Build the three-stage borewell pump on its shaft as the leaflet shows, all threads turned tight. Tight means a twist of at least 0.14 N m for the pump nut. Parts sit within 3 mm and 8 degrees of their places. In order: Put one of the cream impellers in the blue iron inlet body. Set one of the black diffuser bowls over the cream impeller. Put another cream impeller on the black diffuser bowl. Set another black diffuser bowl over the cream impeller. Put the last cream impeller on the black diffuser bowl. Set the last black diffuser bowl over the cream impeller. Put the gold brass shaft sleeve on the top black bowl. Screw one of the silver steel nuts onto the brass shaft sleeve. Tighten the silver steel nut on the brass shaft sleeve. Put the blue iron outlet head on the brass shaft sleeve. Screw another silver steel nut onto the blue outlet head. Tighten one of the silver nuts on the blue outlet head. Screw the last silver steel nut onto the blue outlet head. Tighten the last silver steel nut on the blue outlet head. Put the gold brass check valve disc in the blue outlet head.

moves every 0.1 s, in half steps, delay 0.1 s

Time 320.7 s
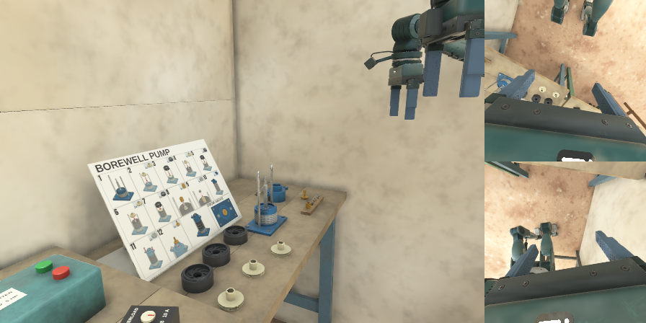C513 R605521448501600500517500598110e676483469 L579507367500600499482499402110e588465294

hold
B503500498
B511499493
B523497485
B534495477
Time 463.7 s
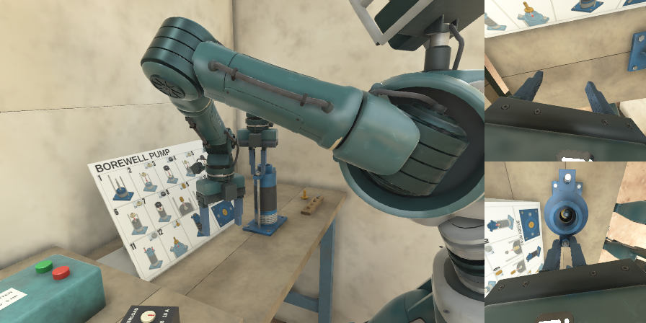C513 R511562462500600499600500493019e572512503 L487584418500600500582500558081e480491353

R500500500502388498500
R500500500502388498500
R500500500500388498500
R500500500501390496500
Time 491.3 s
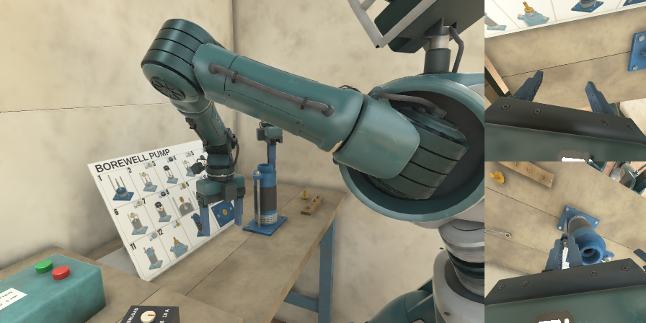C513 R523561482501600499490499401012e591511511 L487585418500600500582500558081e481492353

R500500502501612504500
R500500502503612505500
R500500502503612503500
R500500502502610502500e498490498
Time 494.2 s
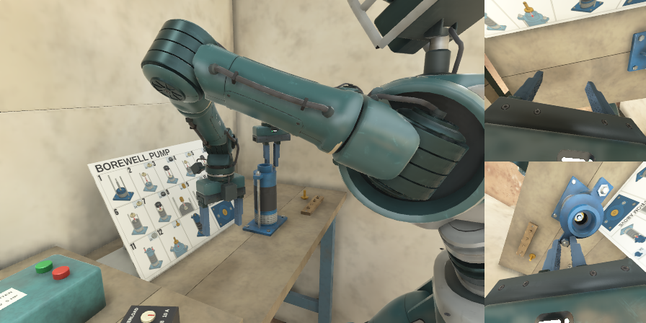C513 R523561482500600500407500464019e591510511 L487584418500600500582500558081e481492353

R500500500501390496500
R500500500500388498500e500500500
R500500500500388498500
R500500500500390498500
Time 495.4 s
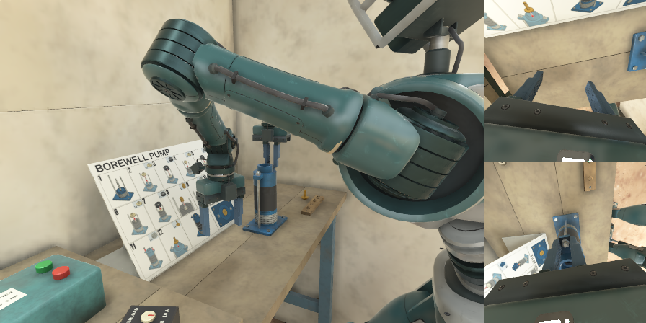C513 R523561482500600500597500474019e591513511 L487584418500600500582500558081e481492353

R500500500500388498500
R500500500500388498500e502498500
R500502500500390498500
R500500500499390496500
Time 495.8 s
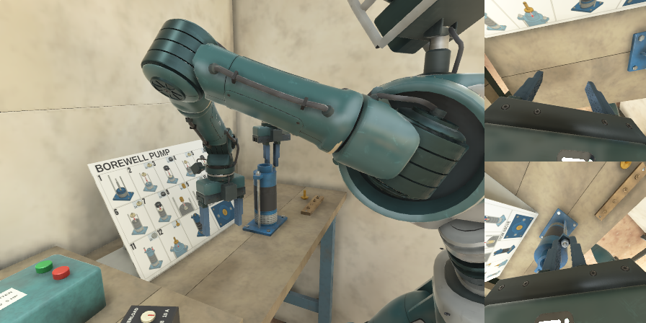C513 R523561482500600500585500552019e591514511 L487584418500600500582500558081e481492353

R500500500499390496500
R500500500500396498500
R500500500500432500500
hold
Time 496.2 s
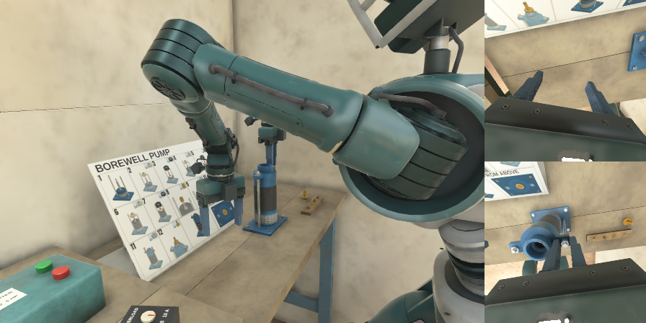C513 R523561482500600500533500594019e590515511 L487584418500600500582500558081e481492353

hold
R500500500500500500481
hold
R500500500
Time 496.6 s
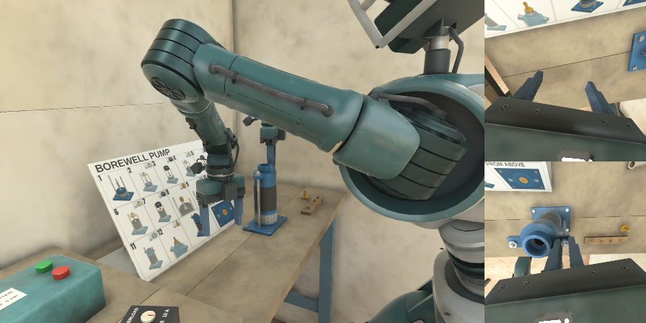C513 R523561482500600500532500595013e590515511 L487584418500600500582500558081e481492353

hold
R500500500500508500500
R500500500502546500500
R500500502502586500500e502492500
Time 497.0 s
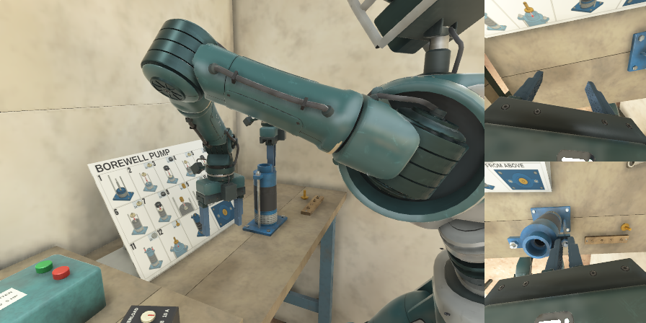C513 R523561482500600500537500593012e590515511 L487584418500600500582500558081e481492353

R500500502500606502500
R500500502502610502500
R500500500502612502500
R500500500501612504500e506492501
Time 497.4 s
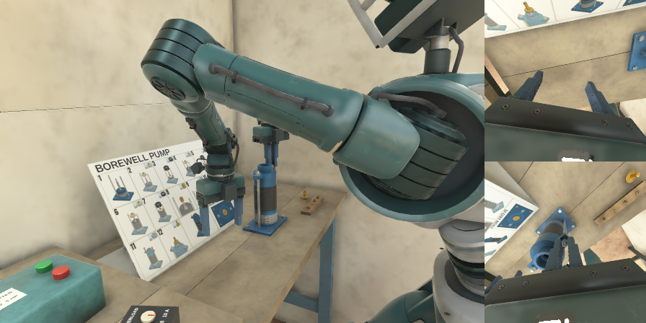C513 R523561482501600500591499542012e590514511 L487584418500600500582500558081e481492353

R500500500501610504500
R500500502499610504500
R500500502499612504500
R500500502501612504500
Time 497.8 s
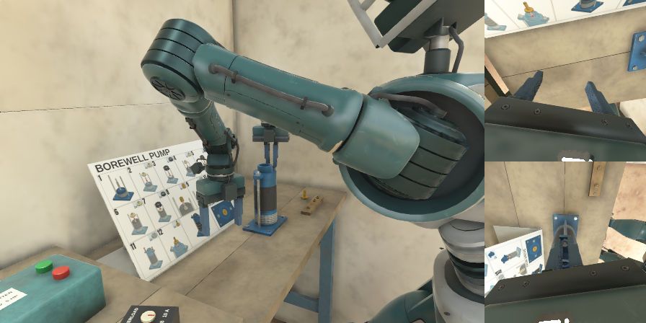C513 R523561482500600500589499454012e590513511 L487584418500600500582500558081e481492353

R500500502502612502500e500488498
R500500502502610502500
R500500502501610504500
R500500502501612504500
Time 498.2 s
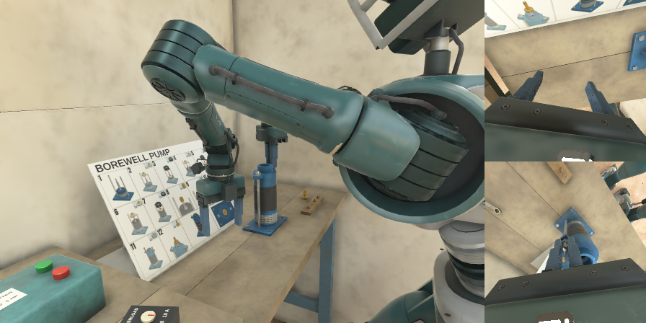C513 R523561482501600500539499408012e590512511 L487584418500600500582500558081e481492353

R500500502501612504500
R500500502502612502500
R500500502502610502500e504492501
R500500502502610502500
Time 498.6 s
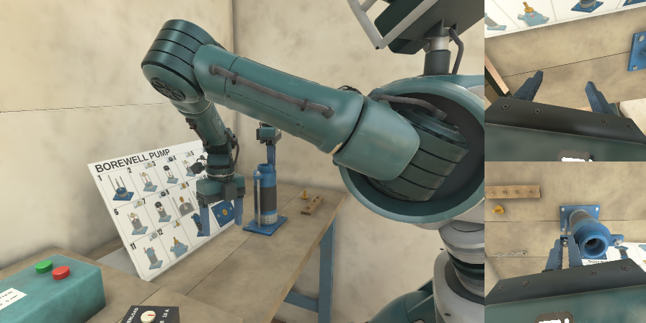C513 R523561482501600499460500409012e591512511 L487584418500600500582500558081e481492353

R500500502502610502500
R500500502502612502500e500488498
R500500502502612502500
R500500502501612504500
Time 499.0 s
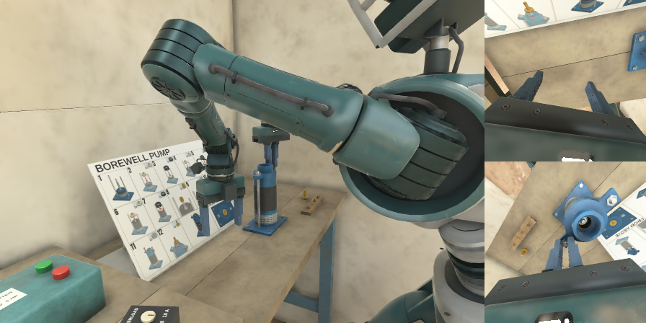C513 R523561482501600499403500475012e591509511 L487584418500600500582500558081e481492353

R500500502502612502500
R500500502502610502500
R500500502502610502500
R502500502502604502500e504488499
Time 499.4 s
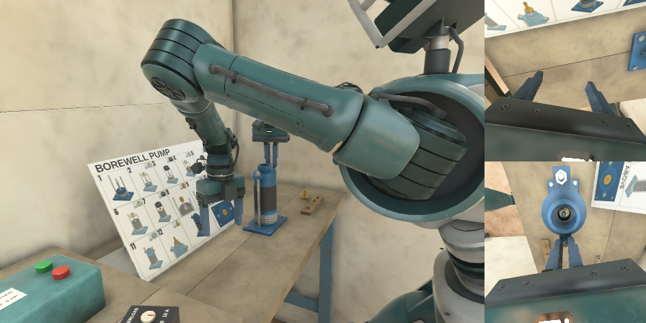C513 R523562482501600499410501544012e591509511 L487584418500600500582500558081e481492353

R502500502502568502500
hold
hold
hold
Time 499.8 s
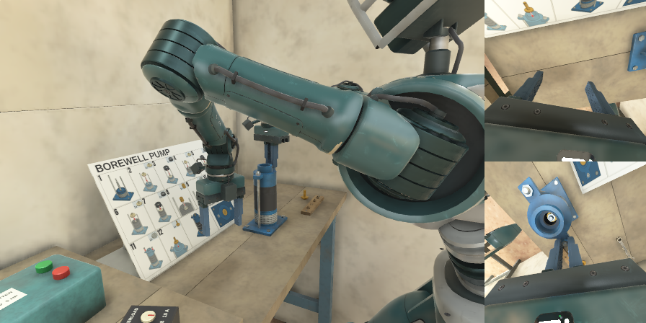C513 R523562482501600499434501575012e591507510 L487584418500600500582500558081e481492353

R502500502502500500510
R502500502502500500507
hold
hold
R498500500500474500500
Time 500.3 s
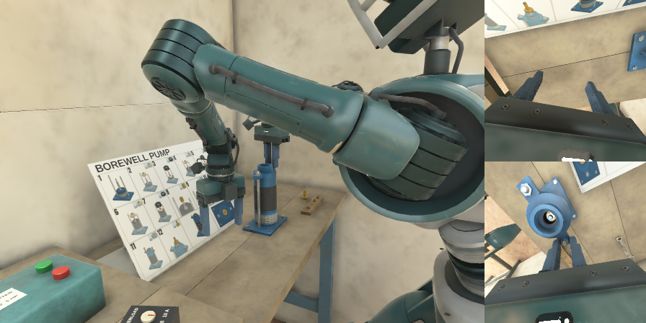C513 R523562482500600500435500576019e591507510 L487584418500600500582500558081e481492353

R500500500500432500500
R500500500500402498500
R500500500500390498500
R498500500501388496500
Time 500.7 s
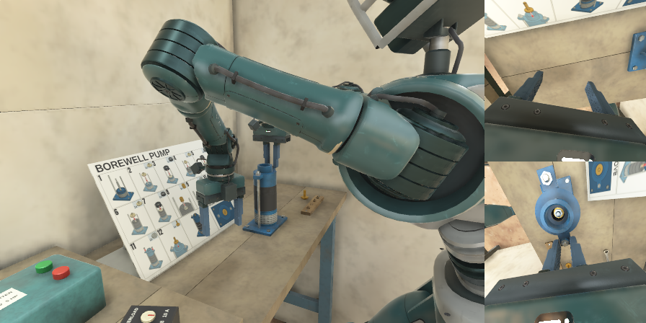C513 R523561482500600500410500543019e591508511 L487584418500600500582500558081e481492353

R500500500501388496500
R500500498498390498500e498502500
R500502500498390498500
R500500500500390498500
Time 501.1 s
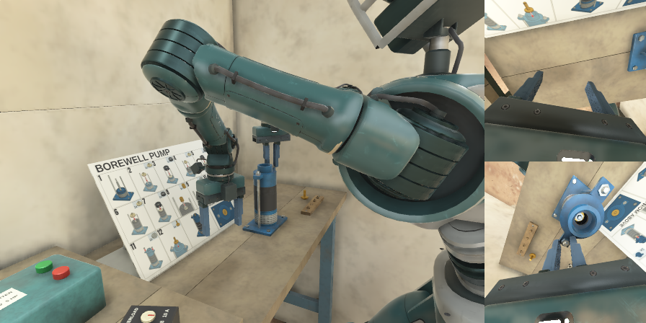C513 R523562482500600500407500464019e591510511 L487584418500600500582500558081e481492353

R500500500500388498500
R500500500500388498500
R500500500500390498500e500500500
R500500500500390498500
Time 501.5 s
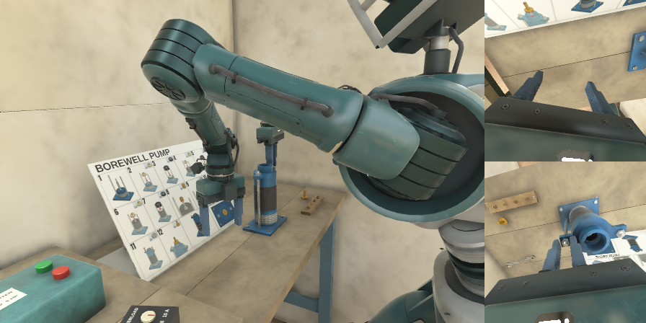C513 R523562482500600500470500404019e591511511 L487584418500600500582500558081e481492353

R500500500500388498500
R500502500499388496500
R500500500499388496500
R500500500500390498500
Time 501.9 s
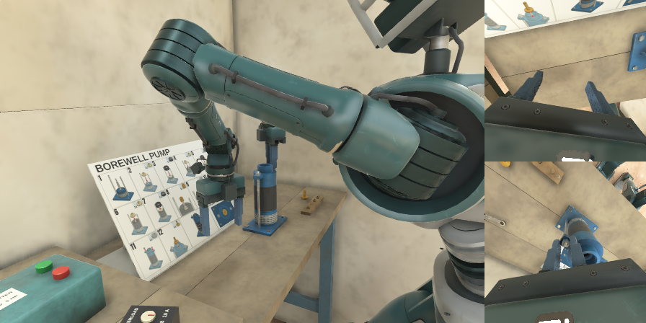C513 R523562482501600500549500413019e590513511 L487584418500600500582500558081e481492353

R500500500500390498500e500502500
R500500500500388498500
R500500500500388498500
R500500500500390498500
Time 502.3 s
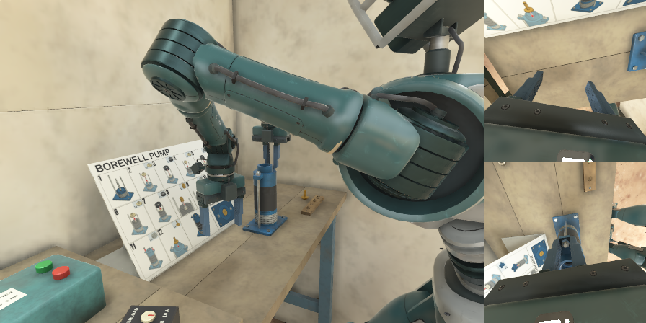C513 R523562482500600500594500465019e591513511 L487584418500600500582500558081e481492353

R500500500500390498500
R500500500499388496500e500498500
R500500500501388496500
R500498500500390498500
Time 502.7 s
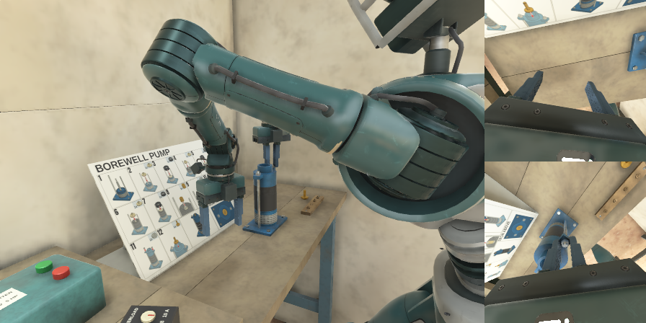C513 R523562482500600500590500543019e591514511 L487584418500600500582500558081e481492353

R500500500500390498500
R500500500500414498500
R500500500500456498500
hold
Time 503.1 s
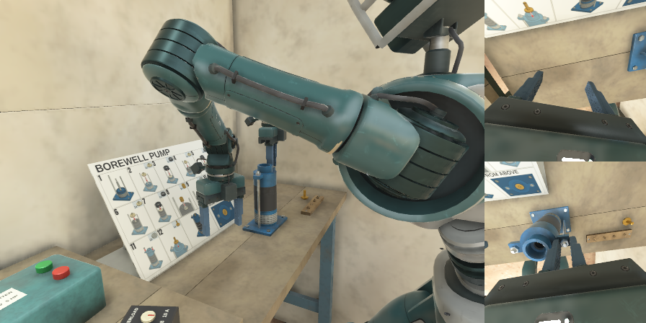C513 R523562482500600500538500593019e590515511 L487584418500600500582500558081e481492353

hold
R500500500500500500481
hold
R500500500
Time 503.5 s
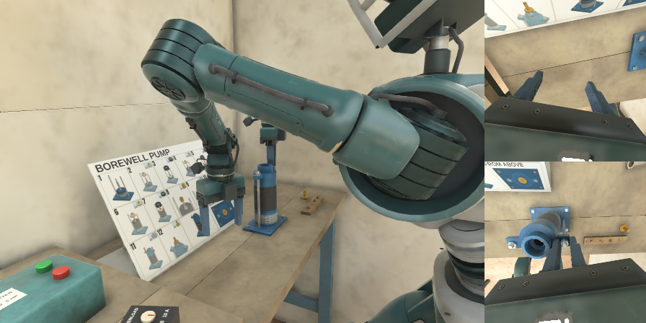C513 R523562482500600500532500595013e590515511 L487584418500600500582500558081e481492353

hold
R500500502500524500500
R500500502500568502500
R500500502500600502500e504494501
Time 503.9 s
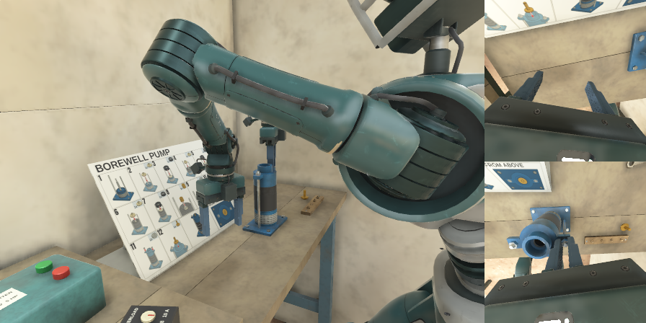C513 R523562482500600500543500590012e590515511 L487584418500600500582500558081e481492353

R500500502500610502500
R500500502502610502500
R500500502502612502500
R500500502501612504500e506492501
